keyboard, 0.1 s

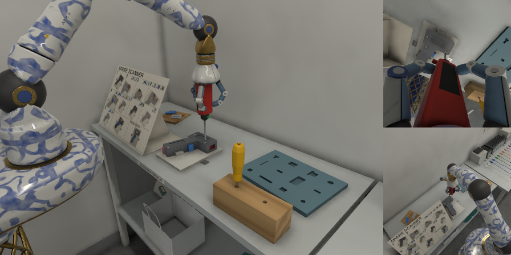R 34 316 850, -1 100 1, 61 1 -79, 43, tips 0 -32 134, 24 12 132, -25 18 134. Base. Camera 1303, -2 42 91, 100 5 0

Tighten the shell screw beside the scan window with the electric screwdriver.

> f3 x15
